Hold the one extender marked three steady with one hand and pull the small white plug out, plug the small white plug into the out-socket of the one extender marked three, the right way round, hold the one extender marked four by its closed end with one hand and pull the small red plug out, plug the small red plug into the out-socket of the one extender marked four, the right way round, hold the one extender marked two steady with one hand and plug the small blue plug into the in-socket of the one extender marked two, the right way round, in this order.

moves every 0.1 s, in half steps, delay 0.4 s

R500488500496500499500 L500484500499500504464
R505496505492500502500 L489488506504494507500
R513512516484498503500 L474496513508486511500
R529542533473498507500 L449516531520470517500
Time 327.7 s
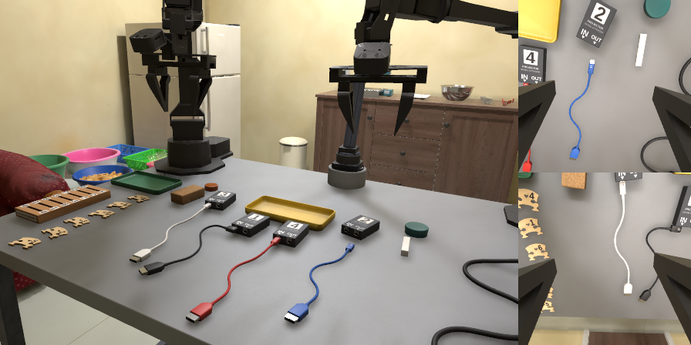C516 R464528454500600502590501457066 L553531423501600501590499456066

R547574550460496512500 L424540548531454522500
R557604562454496515500 L404552562540440527500
R558624566451494518500 L395554568544434528500
R556634568451492522500 L392556572546432528500
R558640568452492524500 L393558576547432529500
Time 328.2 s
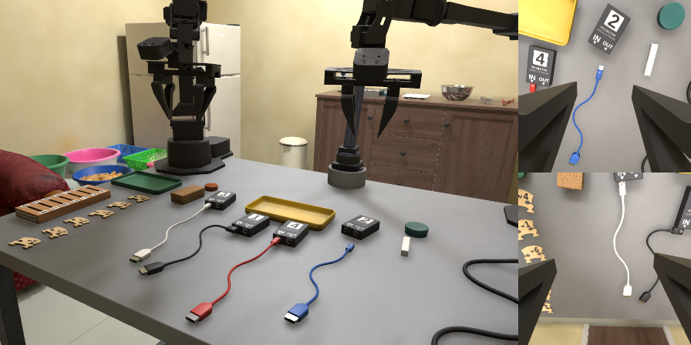C516 R466534457497600495590501456066 L549534426497600507594505465033

R555624560458490523500 L393560578547430531500
R548596546465488517500 L393560576547430531500
R530562527478488513500 L392556574547430531500
R514530511487490509500 L392550570547430529500
L404542560540438527500
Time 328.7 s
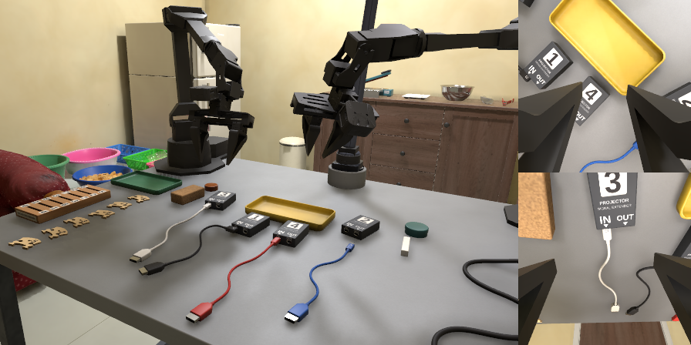C516 R478562470482592465589500454066 L529547440472591529595524517030

R502502500 L422530548533450522500
L447516531522468516500
L470504514512482510500
hold
hold
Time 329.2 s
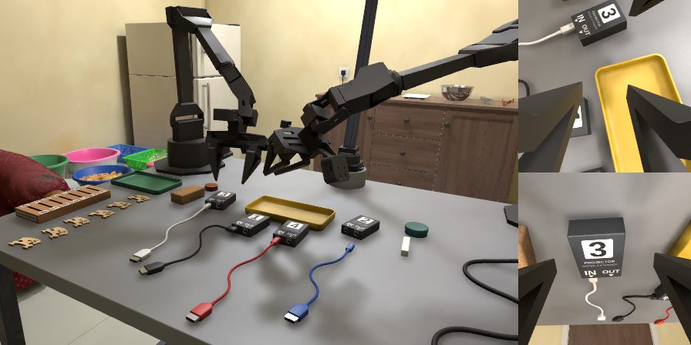C516 R483572475477586453591502459066 L509559454441573534570526566030

R502500498
R496506491498500500500
R490514482498502500500
R484532479498504500500
R480546482498504502500
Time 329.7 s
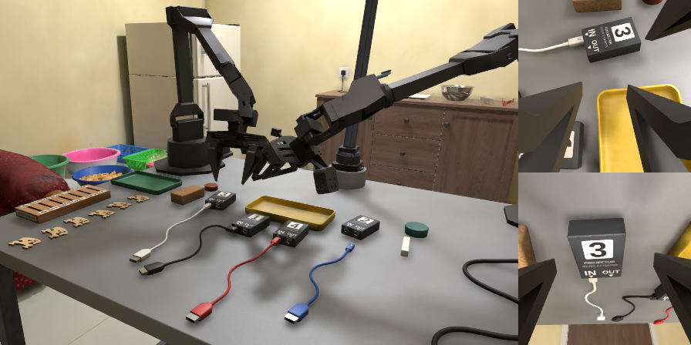C516 R483572475477585453591502459066 L504562457435568533562524575030

R486546489
R491536494
hold
hold
hold
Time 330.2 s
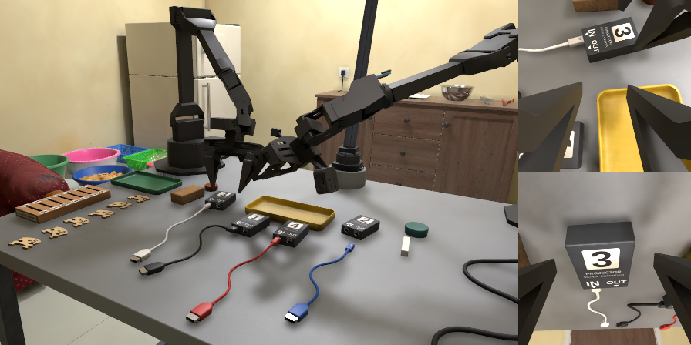C516 R481578472475585453590502457066 L504562457435568533562524575030

hold
R498500498500500500460
R498500498500500500460
R498500498500500498460
R500500498500500498460
R498498498500500500460
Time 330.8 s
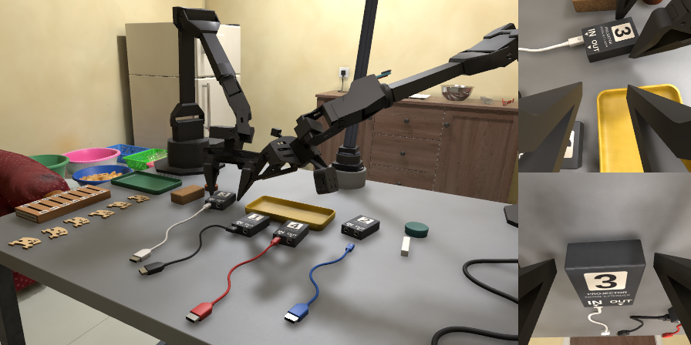C516 R480581472475585453590503457066 L504562457435568533562524575030

R498498498500500500490
R500494498498500500490
R504468497498498498490
R507442495495494497500 L496486501
R511424492496476499500
R516424489496458499500
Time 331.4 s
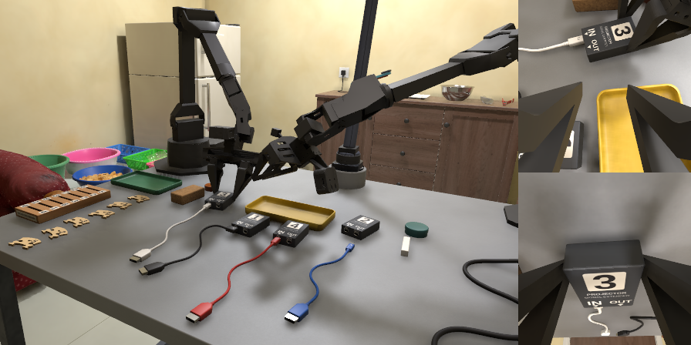C516 R480581471475585453590503457044 L504562457435568533562524575030

R519440484498438502500
R521460484498426502500 L496486501498500502500
R522474486501418504500
R524478485501416504500
R527474482500414502500
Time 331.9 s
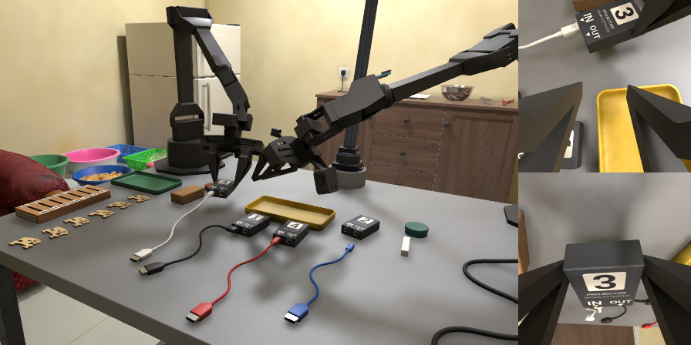C516 R481573472481585451596506473044 L504562457435568533562523575030

R529470480500416500500 L496484503501500504500
R531472480499418496500
R533474479501422494500 L495482503
R531476480498438492500 L494480501
R525482483500456492500 L492478500501502506500
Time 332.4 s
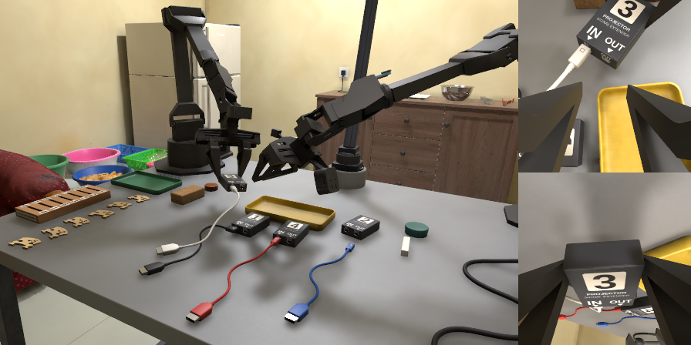C516 R485571470506588452592513537044 L504562457435569532562524575030

R520484486500478492500
hold
L491478498
hold
hold
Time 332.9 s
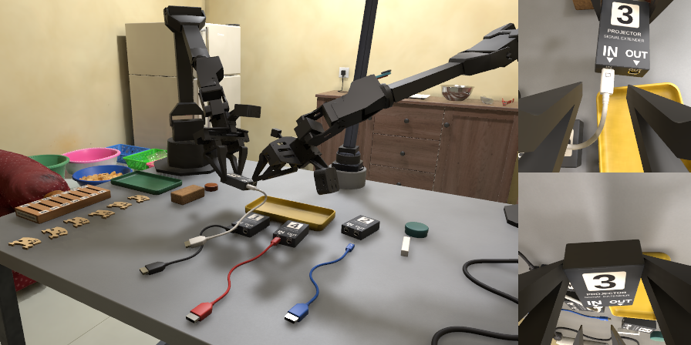C516 R489569469528589464561513578044 L504562457435569533562524575030

hold
hold
hold
hold
L490484502
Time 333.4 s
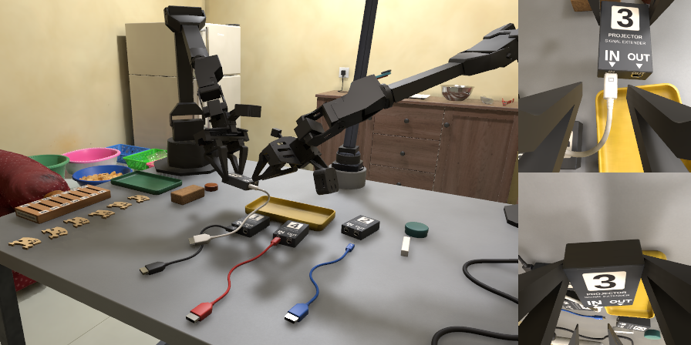C516 R490569469530589465560511579044 L504562457435568533563524574030

L489492504499500506500
L485502509498498509500
L482510512
L484514513498498509500
L488512513
hold
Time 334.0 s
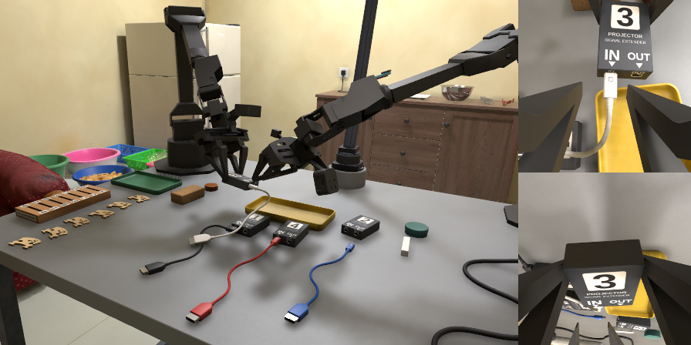C516 R490569469530589465560511579044 L504563457435568533563523574030

hold
hold
hold
L496488503
hold
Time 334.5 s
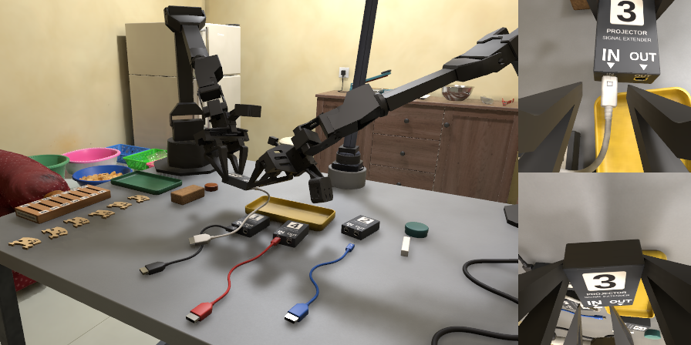C516 R490569469530589465560511579044 L502567459432567532561527574030

L495490505
L495492505500500502500
hold
hold
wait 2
L495484503501500504470
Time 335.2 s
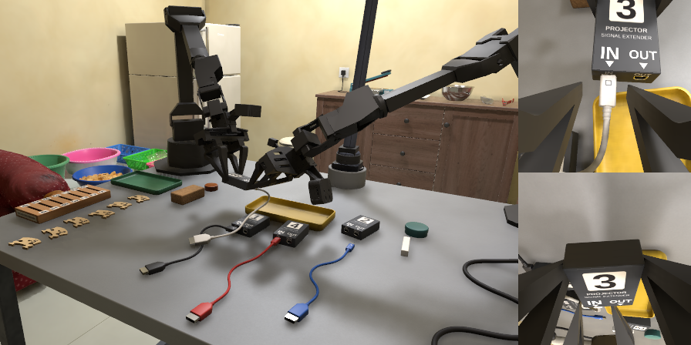C516 R490569469530589465560511579044 L502568459433567532561526575030

hold
hold
hold
hold
hold
R494490489496502499500 L498482478498498502500
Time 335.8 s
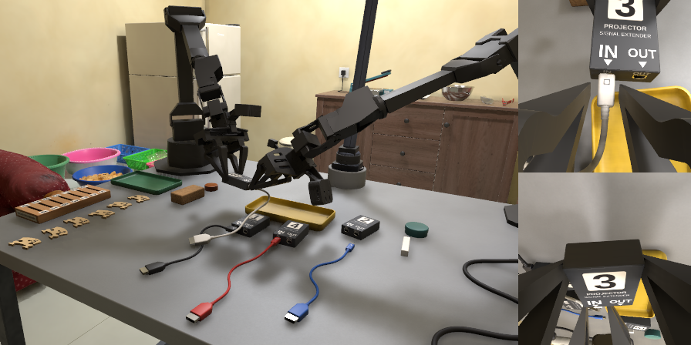C516 R490569469530589465560511579044 L502568459433567532561526575015

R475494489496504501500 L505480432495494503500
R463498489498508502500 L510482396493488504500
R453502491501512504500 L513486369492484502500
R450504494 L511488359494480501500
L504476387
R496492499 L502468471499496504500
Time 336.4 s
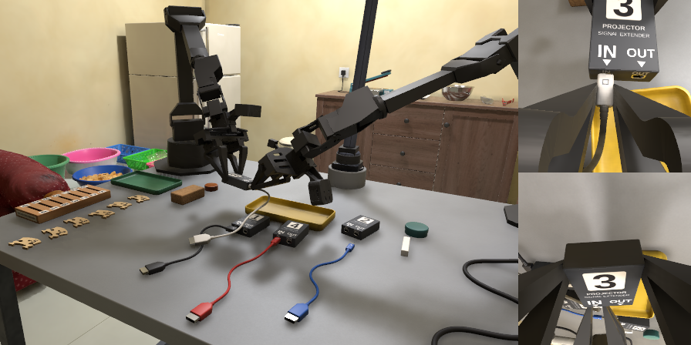C516 R490569468530589465559512580044 L502568459433567532562527574010

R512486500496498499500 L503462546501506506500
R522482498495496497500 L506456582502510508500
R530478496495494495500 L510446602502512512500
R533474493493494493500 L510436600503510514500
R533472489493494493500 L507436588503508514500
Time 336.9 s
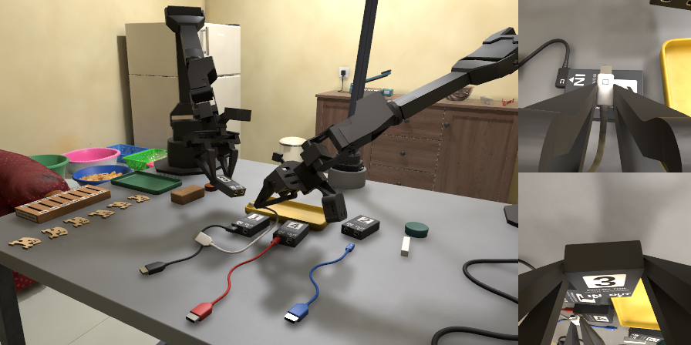C516 R483571468526590465563511577044 L504571440432569523555527579010

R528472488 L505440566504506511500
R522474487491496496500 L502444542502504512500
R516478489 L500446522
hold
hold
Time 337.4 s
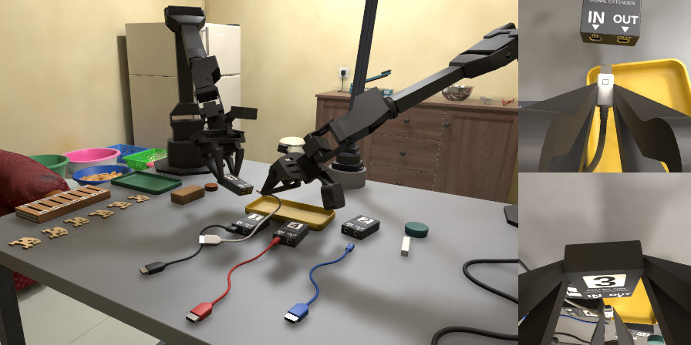C516 R488570469529590466561510579044 L508570458433568530561526575010

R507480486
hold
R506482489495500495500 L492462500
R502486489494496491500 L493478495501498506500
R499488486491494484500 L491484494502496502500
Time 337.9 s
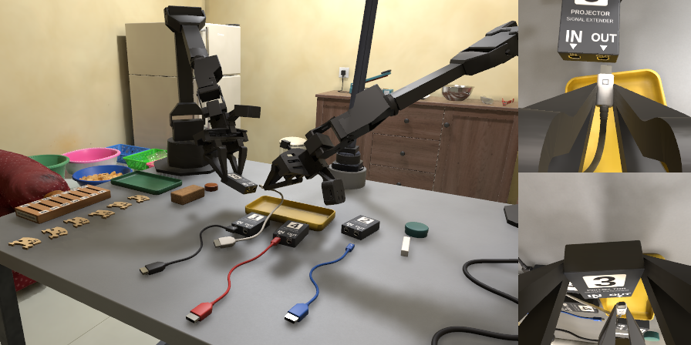C516 R490569469530589466560510579044 L509569462433568532562526574010

R498490482489492476500 L490484492502492498500
R498490480488494472500 L487484488501490496500
R500490482491498473500 L487486488500492500500
R501492485494502479500 L490490490500496502500
hold
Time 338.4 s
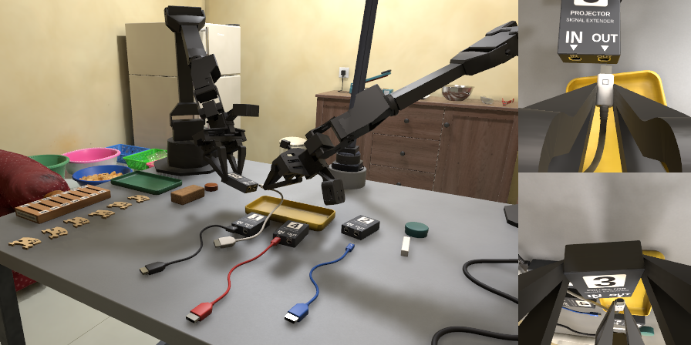C516 R490569468535587465556510582044 L509569462433567531561525575010

hold
R502496498499502496500
hold
hold
hold
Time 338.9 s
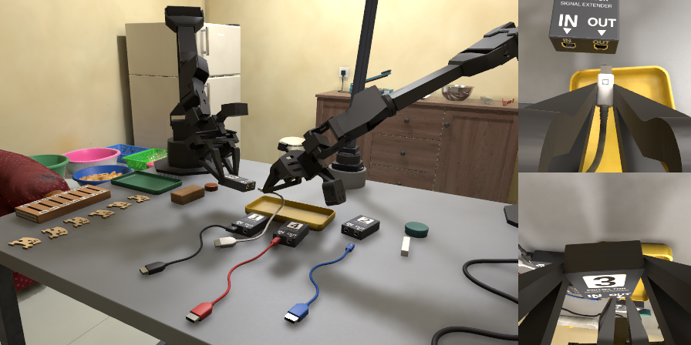C516 R490568466547579462554508583044 L508570461434569529559523578010

L485480499501498506500
L480476504500498508500
L476474505
L475472509502498510500
hold
hold
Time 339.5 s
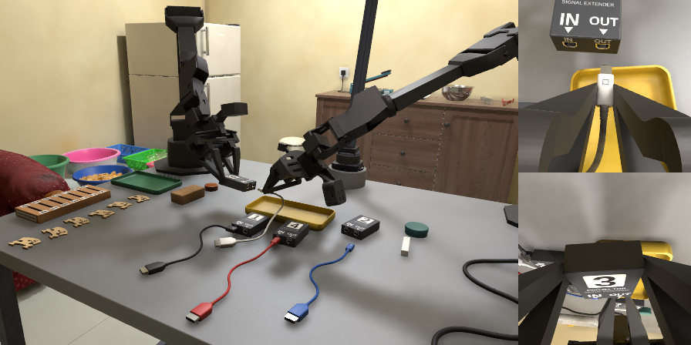C516 R490568466548579461555508583044 L508571461434569529558523578010

hold
hold
L490468500499500506500
L489460498
L489458496
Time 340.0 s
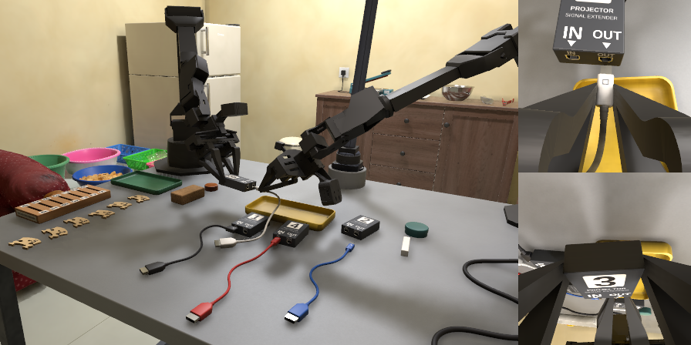C516 R490568466548579461555508583044 L506570461433568529557523579010

L489456498499502506500
hold
hold
L489460496
hold
hold
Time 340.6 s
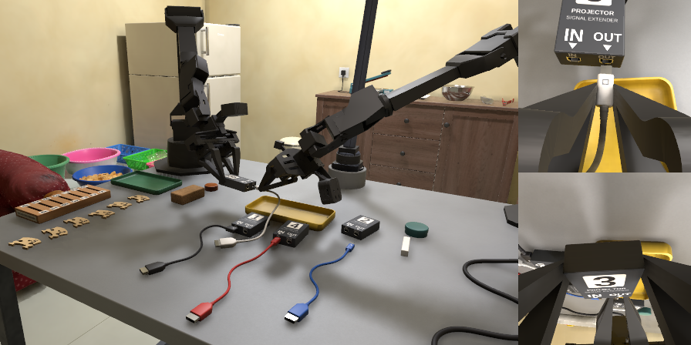C516 R490568466548579462555508583044 L506569461433569529558523578010

L490462500
L491464504502498508500
R498496498 L489464506500496508500
L485464509498496511500
R503492495498500498500 L488464513
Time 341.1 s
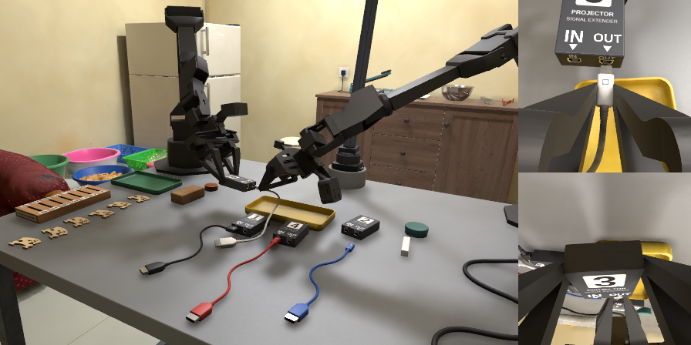C516 R490568466548579462555508583044 L506569461433569529558523578010

R507486495496498499500 L489464516
R509486494
L493466518
hold
hold
R506482489494502499500 L498468541501508506500
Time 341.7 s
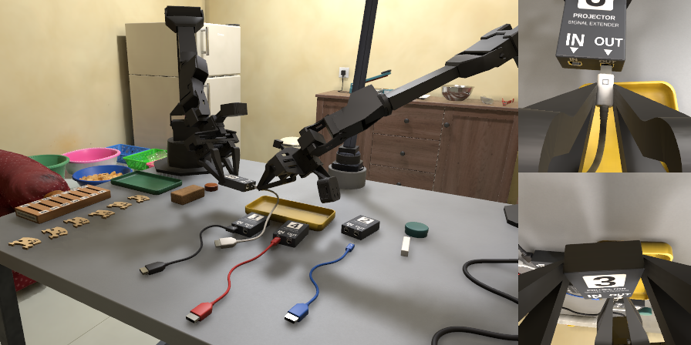C516 R490568466548579461555507583044 L505569462432568527556525579010

R505480485 L503468565501512504500
R504478481493504497500 L504468583501516504500
R508476480 L503464595501516506500
R526474487495502493500 L498454594502514510500
R544474495495498493500 L494444595505512513500
R553472498495496493500 L494440605
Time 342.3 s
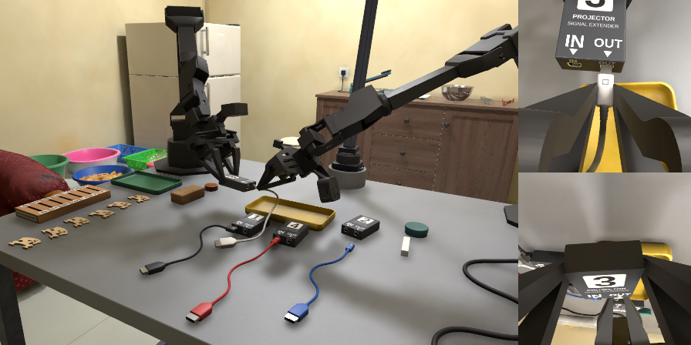C516 R490568466547579462554508584044 L505569462432568527556525579010

R553472500494496491500 L496438611505514513500
R549472499 L497440609
hold
hold
R545472501496494493500 L496440603
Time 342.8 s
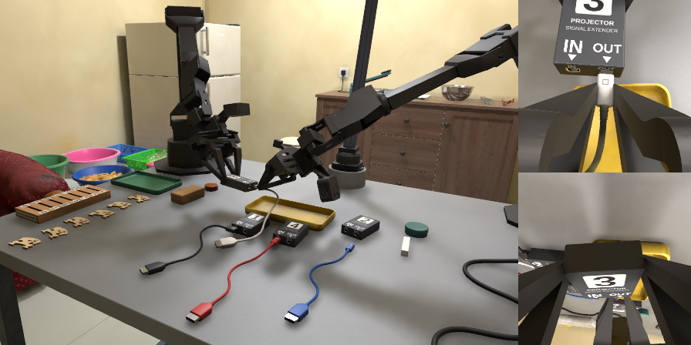C516 R491568466547579462554508584044 L505569464432568527556524579010

R535478499497496495500 L496448574502512512500
R520484498497496496500 L496456540500508510500
R507488496496496499500 L496464509500502508500
R499492494496498501500 L495468483497498507500
R495492495 L493470477
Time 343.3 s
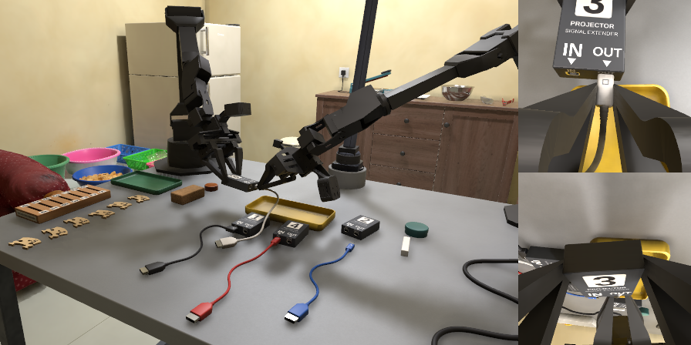C516 R491568466547579461554509584044 L505569463432568527555524580010

L494468479
R501490496 L493466487499498506500
R504488497 L493462497499500506500
R505488497 L492462500
R505488495496498499500
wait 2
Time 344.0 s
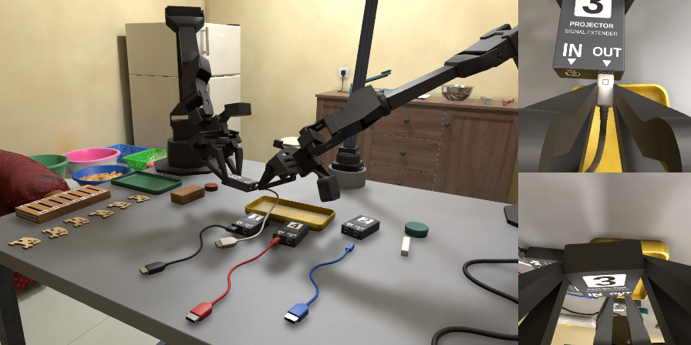C516 R492568466547579462553509584044 L505569464432568527556524579010

L495454495500500508520
R505486495496500499500 L498444492
R505486497496502499500 L514424477
R504486499498506498500 L529406453499498506500
R496492503503522504500 L543406410501496504500
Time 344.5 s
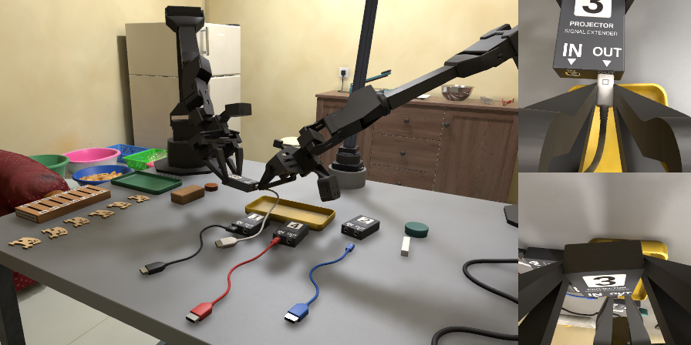C516 R492568466547579462553509584044 L506569464432569527556524579010

R489498508510540510500 L552422369504494501500
R483500507511556512500 L554444349506494499500
R479500506507562513500 L553456345506492499500
R474498503498564513500 L549456358506492499500
R471496500494564511500 L545450369504494501500
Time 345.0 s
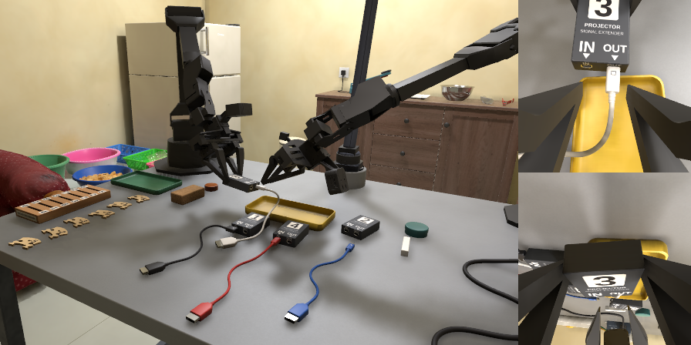C516 R492568467546580461557507582044 L510564459433569527556524579030

R473492497488560511500 L541446378505496503500
R472492493479556508500 L533454398503496504500
R476492493473552505500 L522462418502498502500
R480494492468550504500 L515474442502498500500
R487494494472554503500 L507480464
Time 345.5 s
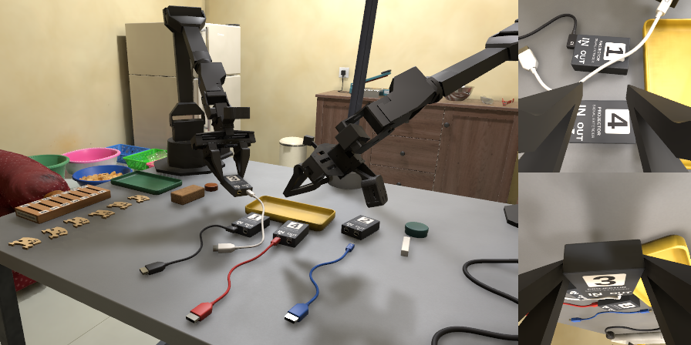C516 R487571469520587454590502543044 L520562429436573526554518582030

R489494498478562500500
R493498504483566497500 L496486491
R495504503487564496500
R495524505491548498500
R493542505496532499500
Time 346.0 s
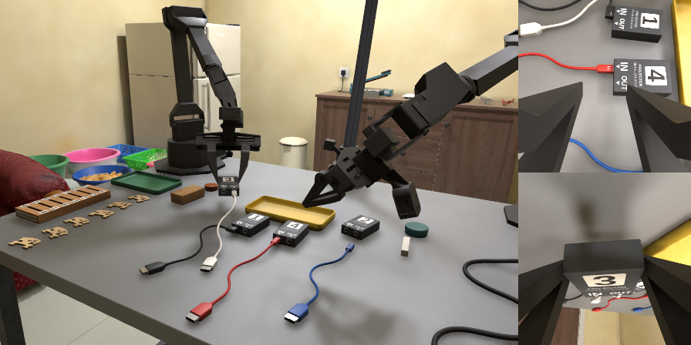C516 R482571468495579439600505497044 L526560413438574527553513584030

R496542501
R501530496
R503516495
hold
hold
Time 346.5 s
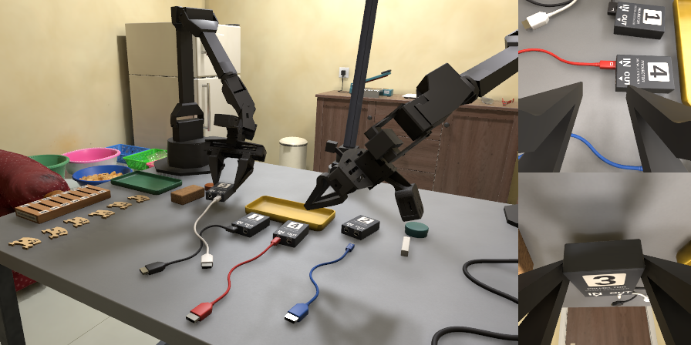C516 R480576471471575441591502458044 L526560412439574527553513584030

hold
R504494497498498500522 L491466498497502507500
R503484495498498498500 L489452498496502509500
R506458491497500496500 L487450498
R511432484
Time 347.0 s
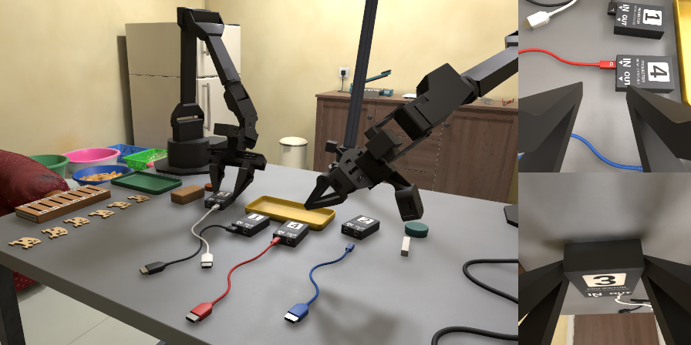C516 R480580471469575441589502455044 L526560412439574527553513584030

R529418462500504492500 L490456500496500509500
R551426441504508491500
R579450415506510491500
R602474396508512490500
R617492383510512490500
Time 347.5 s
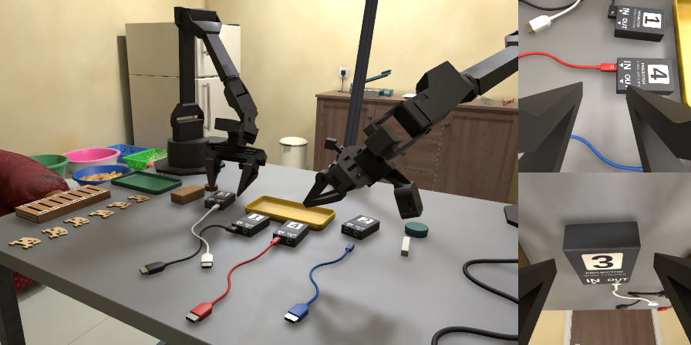C516 R480576470469575442590503457066 L526559412438574527553513584030

R624494373512512487500
R623494372510510488500
R620494376510510488500
R602492396508508490500
R578490421506506491500
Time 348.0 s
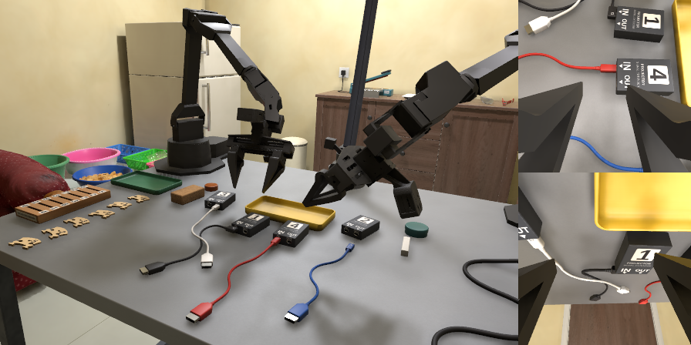C516 R497570453470581449588503452066 L526559412438574527553514583030

R547486450
R525484471499504494500
hold
R506484489
R504486489
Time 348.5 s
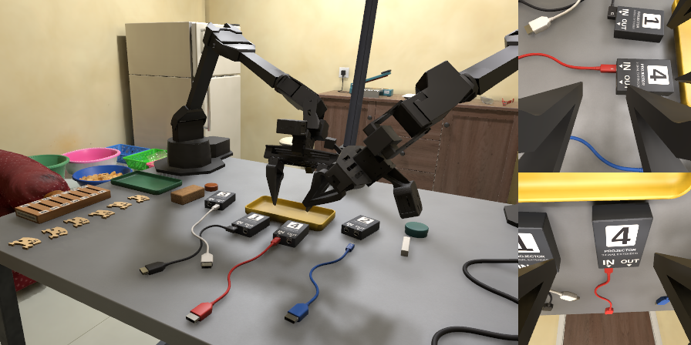C516 R517571432472586457586502449066 L526559412438574527553514583030

R502498491498500498500
R498514492
R498532490496500501500 L494460499
R498546490
R498544492
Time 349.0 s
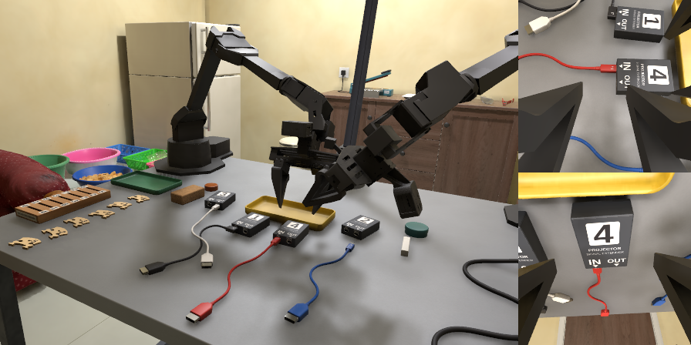C516 R518571430472586458585502448066 L526559412438574527553514583030

R500530492498500500500
R501514494
hold
hold
hold
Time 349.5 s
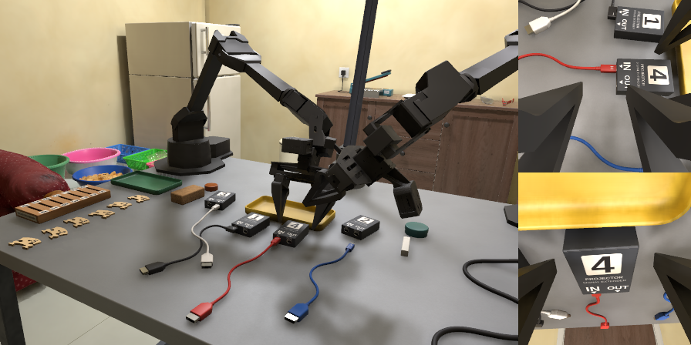C516 R518580430472586458585502448066 L526559412438574527553514583030

R499490494498500500460
R499490494498500500460
R499490494498500498460
R501488494498500498460
R501488494498500498460
R501488494498500498490
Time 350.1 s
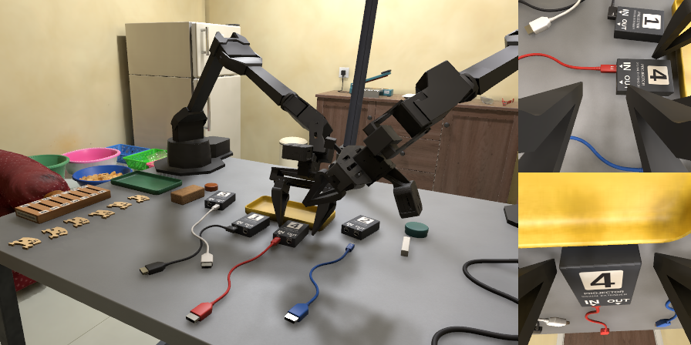C516 R519582430471586458585503448063 L526559412438574527553514583030

R501482494498500498490
R504452491495498495490 L495460497
R506420489493494493500
R498404490493478493500
R486396489493460493500
R469416486493438493500
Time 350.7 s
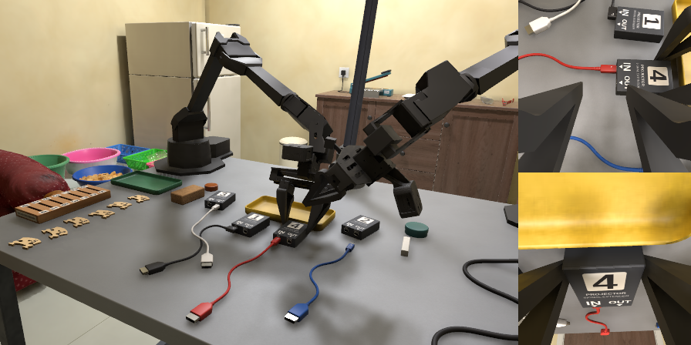C516 R518582430471586458585503448044 L526559412438574527553514583030

R456438482493424493500
R451452479493418493500
R451456481494414491500
R458458486496414489500
R465456489495412487500 L493464497
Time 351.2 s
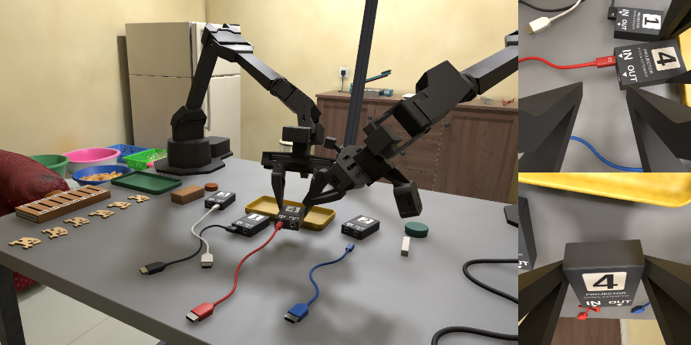C516 R516573430483587453596504472044 L526559412438574527553514583030

R469450488493414485500 L480476502497500507500
R473446485491416484500 L464488511497500505500
R473448485491418484500 L440494524499500504500
R469458490495422483500 L424504540
R475458489495436485500 L425498541499500504500
